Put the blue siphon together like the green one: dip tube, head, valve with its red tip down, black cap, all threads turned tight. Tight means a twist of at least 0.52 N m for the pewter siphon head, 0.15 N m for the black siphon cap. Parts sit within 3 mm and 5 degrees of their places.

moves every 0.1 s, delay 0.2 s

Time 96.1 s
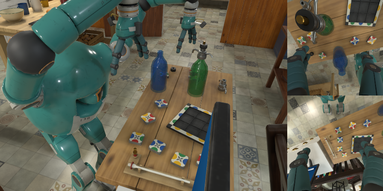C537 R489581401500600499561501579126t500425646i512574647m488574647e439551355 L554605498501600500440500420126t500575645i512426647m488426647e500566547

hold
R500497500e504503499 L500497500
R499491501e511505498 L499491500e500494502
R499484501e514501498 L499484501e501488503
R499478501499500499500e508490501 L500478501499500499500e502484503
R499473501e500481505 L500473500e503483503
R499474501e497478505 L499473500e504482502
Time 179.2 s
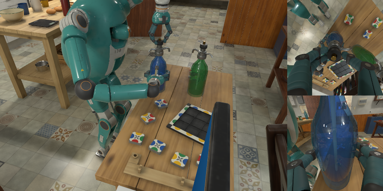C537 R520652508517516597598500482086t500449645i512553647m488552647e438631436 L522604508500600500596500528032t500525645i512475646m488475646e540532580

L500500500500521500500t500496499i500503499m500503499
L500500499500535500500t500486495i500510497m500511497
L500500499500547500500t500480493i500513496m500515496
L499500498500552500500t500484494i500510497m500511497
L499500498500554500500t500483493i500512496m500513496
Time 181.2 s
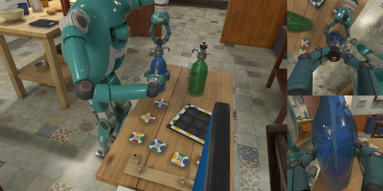C537 R520651508518516597598500482086t500449645i512553647m488552647e438631435 L522604508500600499400500493025t500521645i512480646m488477646e550554577

L500500501500554500500
L501500502500554500500e501507499
L501500502501554500500
L501500501501549500500
L501500500500540501500
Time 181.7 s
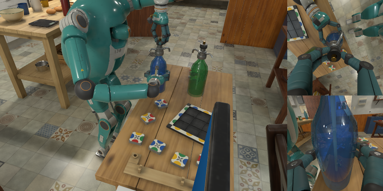C537 R520651508518516597598500482086t500449645i512553647m488552647e438630436 L522604508500600499443501582026t500521645i512480646m488477646e551559576

L502500501500527500500t500488495i500509497m500510497
L501499501501514500500t500501500i500501500m500501500
Lt500501500i500499500m500499500
L501500500500501500500t500502500i500497500m500497500
L501500500500500500500t500503500i500496500m500496500
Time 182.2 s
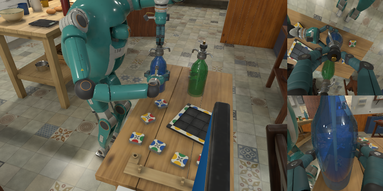C537 R520651508517516597598501482086t500449645i512553647m488552647e438630436 L522604509500600499503501600027t500522645i512479646m488476646e551562576

Lm500496500
Lt500503500i500497500
L500500500500498500500m500501500
L500500500500486500500m500501500
L500501500500473500500
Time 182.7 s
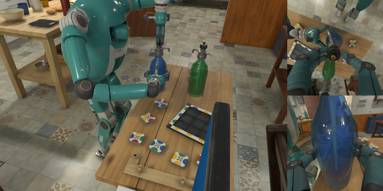C537 R520652508517516597598500483086t500449645i512553647m488552647e438630436 L522604509500600500504500600036t500526645i512474646m488471646e551562576

L499500500500460500500t500501500i500499500
L499500499500451500500t500502500e499489502
L500500499500447500500i500498500m500499500
L500500499500446500500
L500499499500446499500
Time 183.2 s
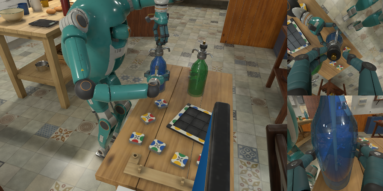C537 R520652508517516597598500482086t500449645i512553647m488552647e438631436 L522604508500600500449500586038t500528645i512473646m488472646e551559576

L500500499500447500500
L500500499500447500500
L500500499500447500500e497489502
L500500499500446500500
L501500500500446500500
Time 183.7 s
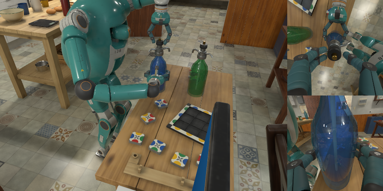C537 R520652508517516597598500482086t500449645i512553647m488552647e438631435 L522604508500600500400500501041t500529645i512471646m488471646e550555577

L501501500500446500500
L501500499500447499500
L501500500500447499500e496488502
L501500500500446500500
L501500500500446500500
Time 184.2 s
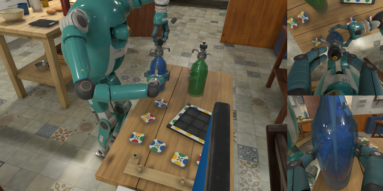C537 R520652508517516597598500482086t500449645i512553647m488552647e438631436 L522604507500600500447500415041t500529645i512471646m488471646e548549578

L501500500500446500500e495487502
L501500501500447500500
L501500501500447500500
L501500501500447500500
L500500501501446500500
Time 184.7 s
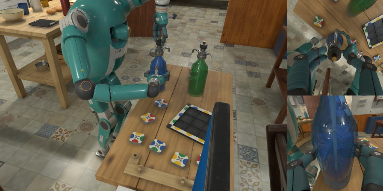C537 R520652508517516597598500482086t500449645i512553647m488552647e438631436 L523604507500600499544499410041t500529645i512471646m488471646e546542579

L500500501500446500500e492485501
L500500501500448500500t500497500i500504500m500504500
L500500501500456500500t500496500
L499501501500466500500i500504500m500504500
L499499500500480500500t500496500i500504500m500504500
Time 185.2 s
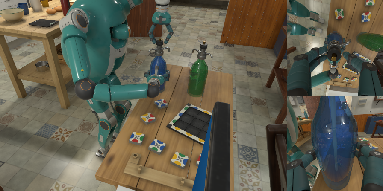C537 R520652508517516597598500482086t500449645i512553647m488552647e438630436 L523604508500600499600500490040t500529645i512472646m488472646e542535580

L500500500500492500500t500496500i500504500m500504500
L501500500500499500500i500504500m500499500
L501500500500504500500t500501500i500504500m500499500
L500500500500515500500t500496499i500504499m500505499
L500500500500528500500t500487495i500511496m500513496
